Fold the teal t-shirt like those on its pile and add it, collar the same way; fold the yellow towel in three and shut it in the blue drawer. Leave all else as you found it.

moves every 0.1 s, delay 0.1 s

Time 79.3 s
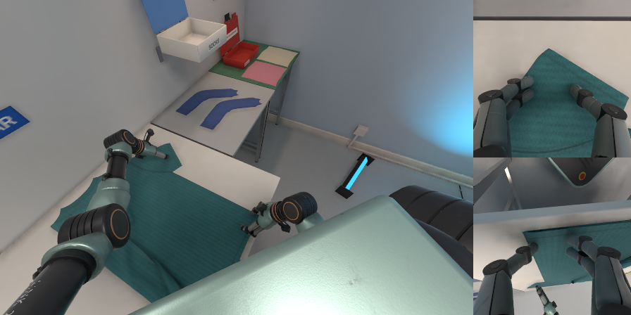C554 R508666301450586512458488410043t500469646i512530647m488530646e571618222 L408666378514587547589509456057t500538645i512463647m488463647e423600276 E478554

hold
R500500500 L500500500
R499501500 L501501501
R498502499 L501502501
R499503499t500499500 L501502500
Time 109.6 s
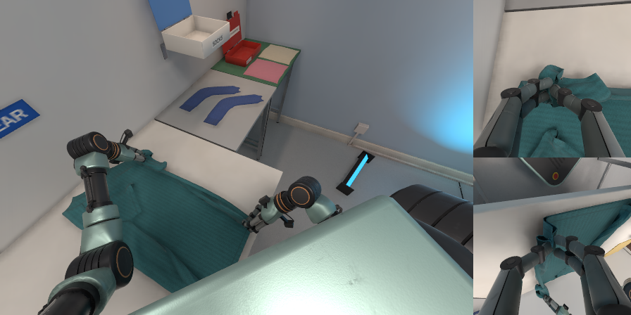C554 R507657298441580491466465413000t500493644i512510646m488509646e586619238 L399648361507586551589517459000t500504643i512492645m488490645e423616259 E478554

R507499514 B490513500
R508499513 B490512500
R508499512 B490512500
R508499514 B490512500
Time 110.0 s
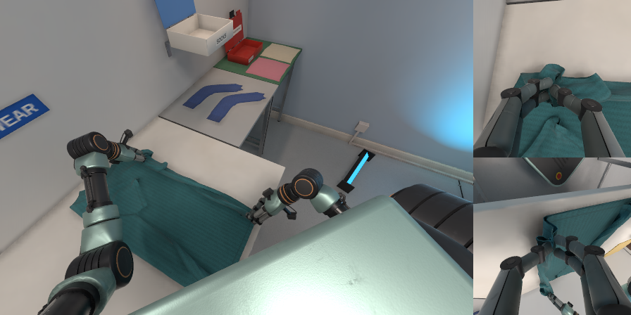C554 R511657304441580491466465413000t500493644i512510646m488509646e595616248 L399648361507586551589517459000t500504643i512492645m488490645e423616259 E478554

R508500513 B490512500
R507499512 B490512500
R507499511 B491512500
R507499511 B491511500
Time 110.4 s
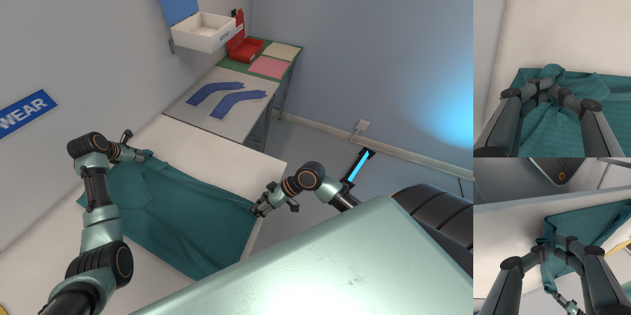C554 R514657310441580491466465413000t500493644i512510646m488509646e600612255 L399648360507586551589517459000t500504643i512492645m488490645e423616259 E478554

R506500510 B492510501
R505499509 B493508501
R505499508 B494507500
R504499506 B495506500
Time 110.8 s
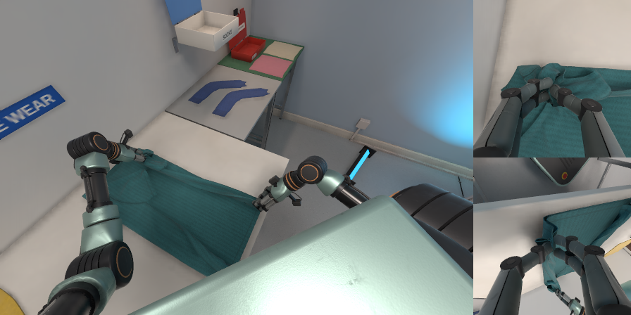C554 R516657315441580491466465413000t500493644i512510646m488509646e604610261 L399648361507586551589517459000t500504643i512492645m488490645e423616259 E478554

R503499504 B496505500
R502499503 B497504500
hold
R501499500 B499501500
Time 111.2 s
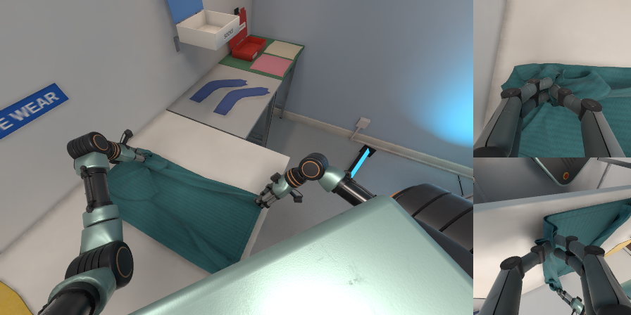C554 R518657318441580491466465413000t500493644i512510646m488509646e605608263 L399648361507586551589517459000t500504643i512492645m488490645e423616259 E478554

hold
hold
hold
hold
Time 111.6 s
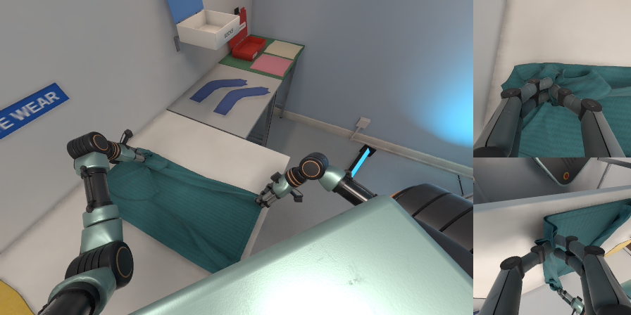C554 R518657318441580491466465413000t500493644i512510646m488509646e605608263 L399648360507586551589517459000t500504643i512492645m488490645e423616259 E478554

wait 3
R499499497501500500500 L499500497499500501500
R498499495502501499500 L498501496497500501500
R497499493503501498500 L497503495496500502500
R495500491503501498500 L496503494495499503500
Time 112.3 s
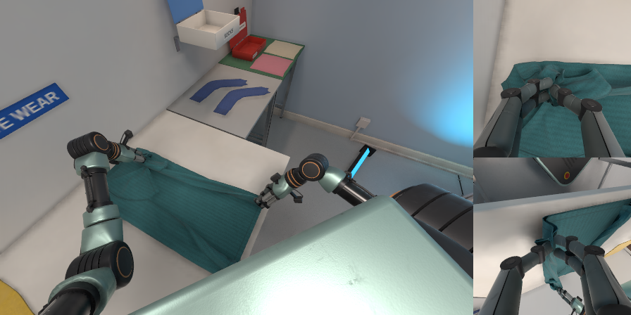C554 R517657317441581493465467412000t500493644i512510646m488509646e604609261 L398648360506588548589517458000t500504643i512492645m488490645e423615259 E478554

R495501490504501498500 L496505493494499503500
R495501490505501498500 L495506493493500503500
R495501490505501498500 L495507493492500503500
R495501490505502498500 L496507493492499504500
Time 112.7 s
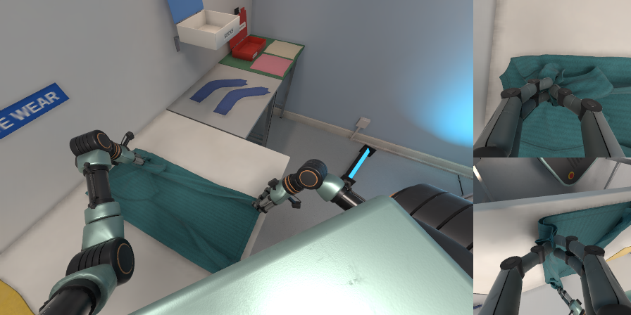C554 R515657314444583498463473411000t500493644i512510646m488509646e602611255 L397651357502591541589517457000t500504643i512492645m488490645e423615261 E478554

R496502490505502497500 L496508494492499504500
R496503491505502497500 L496508494492499503500
R496504492505501497500 L497509495493499503500
R497505493505501497500 L498509495493500503500
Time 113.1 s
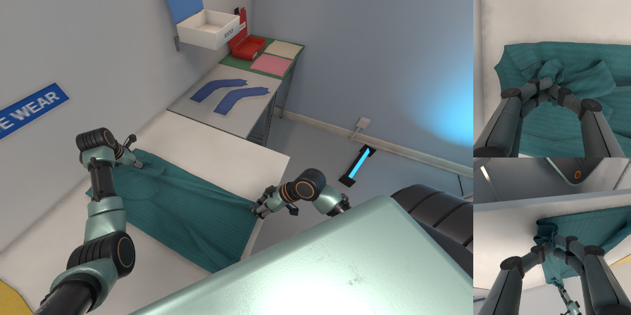C554 R514659310447584506460481411000t500493644i512510646m488509646e595615245 L395655355497596529589516456000t500504643i512492645m488490645e424612264 E478554

R497505493504501498500 L498508496493500503500
R498505494503501498500 L498506497494499503500
R498505495503501498500 L499505497495499502500
R499504496503501499500 L499504498497500502500
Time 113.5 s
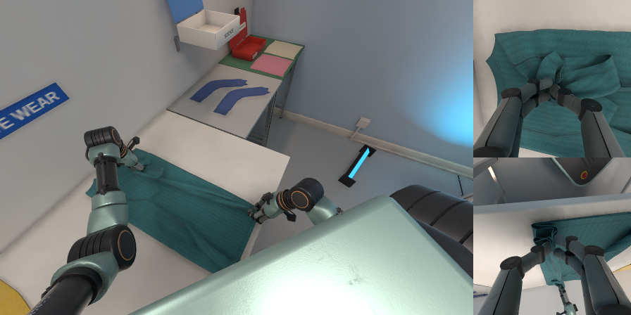C554 R512661308450586512457488410000t500493644i512510646m488509646e584618233 L394659353492598519588516455000t500504643i512492645m488490645e425609268 E478554

L499502499498500501500
hold
L501499499500500500500
hold
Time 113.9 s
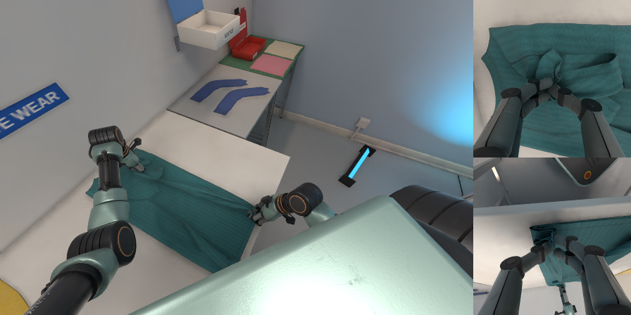C554 R512662307451586514457490410000t500493644i512510646m488509646e583618231 L393660353491598516588515455000t500504643i512492645m488490645e425609269 E478554

hold
R500500499500500499500 L499501498499500500500
R500502499501501499500 L499502498498500500500
R499503499502501499500 L498503498497500499500
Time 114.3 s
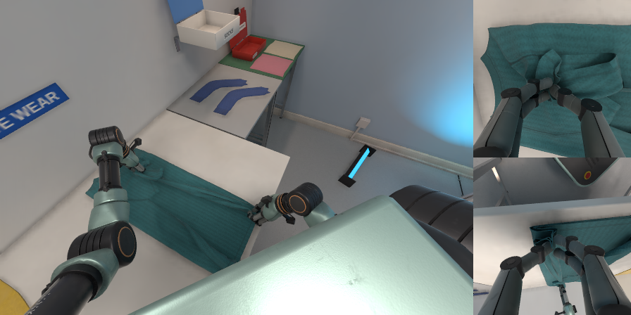C554 R512663307451586514457491410000t500493644i512510646m488509646e581618230 L393661353491598515588515455000t500504643i512492645m488490645e425608269 E478554

R500503498 L499505497496500499500
R500503498501501499500 L499504498496499499500
R501502499501501499500 L500503498496499499500
R500501499 L499501498498500500500
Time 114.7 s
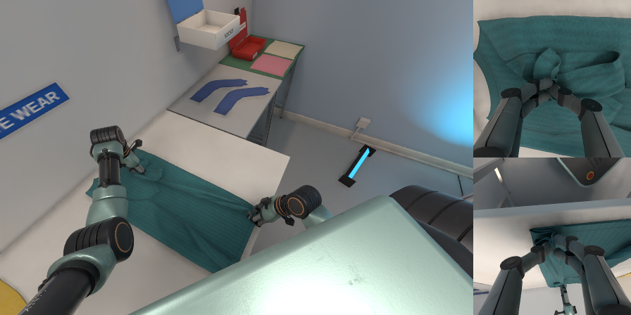C554 R512664307453586517455493411000t500493644i512510646m488509646e579618228 L393663352492599510588512455000t500504643i512492645m488490645e424606271 E478554

hold
hold
hold
Rt500502500 Lt500494497i500506498m500507498
Rt500498500i500499499m500501500 L500499499500500499500t500501499i500501499m500502499
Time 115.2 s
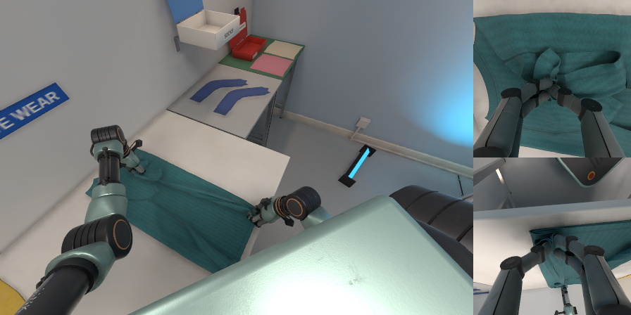C554 R512664307453587517455493411000t500493644i512510646m488509646e578618227 L393663352492599508588511454000t500504643i512492645m488490645e423605271 E478554

R500499500t500494501i500502500m500503501 L500499499499500499500t500508502i500496501m500498501
R500499500501499500500t500492501i500504500m500505501 Lt500510502i500494501m500496501
R501499500t500491502i500506501m500506501 L501499500500500499500t500513503i500491502m500492502
Rt500494501 L501499500500500499500t500511502i500494501m500495501
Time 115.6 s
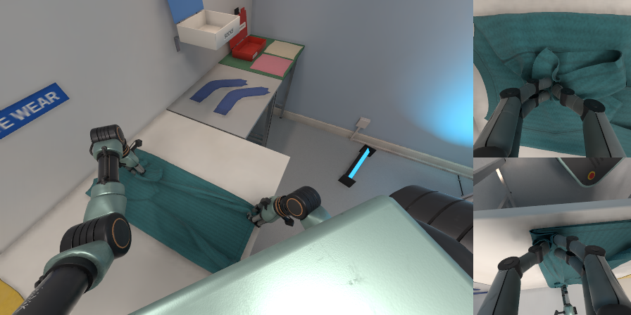C554 R512664307453586517456494411006t500488645i512512646m488511646e578618227 L393663352493599507588510454003t500510644i512490645m488489646e423605272 E478554

Rt500494500i500505500m500505500 Lt500512501i500493501m500494500
R500498500 L500498499500500499500t500509500i500496500
Rt500494500i500505500m500505500 Lt500510500i500494500m500494500
R501498500t500494500m500504500 L500498499499500499500i500495500m500495500
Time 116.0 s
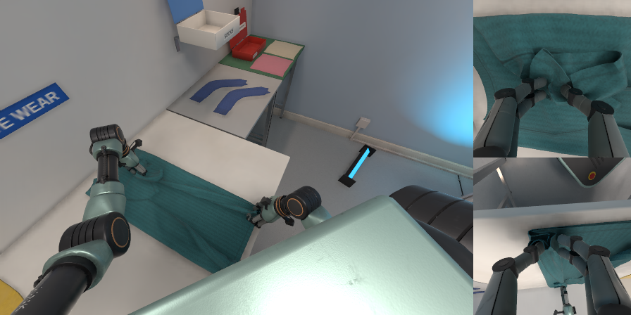C554 R512664307453586517456494410019t500481645i512517646m488517647e579618228 L393663352494600507589508454023t500523646i512483647m488483647e422604272 E478554

R501498500t500496500i500505500m500505500 L500498499t500501500i500495500m500495500
R502498501499500501500t500497500i500504500m500504500 L500496500i500495500m500496500
R502496501 L501494499501500499500
R503494502499499501500t500497500i500503500m500503500 L502490500502500499500i500497500m500497500
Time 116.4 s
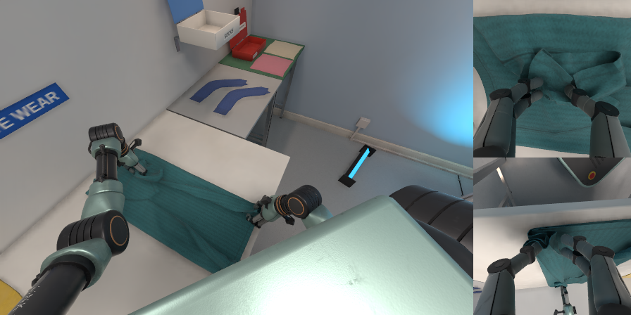C554 R513664308452586517456493411029t500476645i512522647m488522647e581618229 L393662352495600506589507454033t500527646i512478646m488477647e422603273 E478554

R503493502t500498500 L502489500502500499500
R503492503499500500500i500502500m500502500 L502487502502500499500
R503492504498500501500 L503488503503500499500i500499500
R503493505i500501500 L504489504505500499500
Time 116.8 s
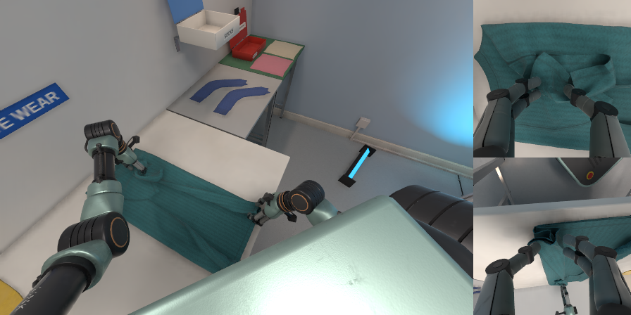C554 R514661309452586515456491410034t500473645i512525647m488525647e587617234 L394658353497600509589507454035t500527646i512475646m488475647e422604272 E478554

R503494505499499501500 L506490508506500499500
R503494505498499501500 L508489512507500499500
R504494506 L510489515507501498500
R504494506 L510491515506501498500
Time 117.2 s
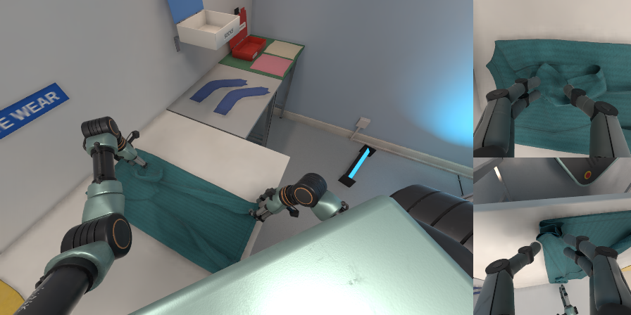C554 R515658312450586512458488410035t500473645i512526647m488525647e596614244 L397653357499598519589510455035t500527646i512474646m488474647e423605272 E478554

R502496504499500500500 L507493510504500499500
hold
R500499499
hold
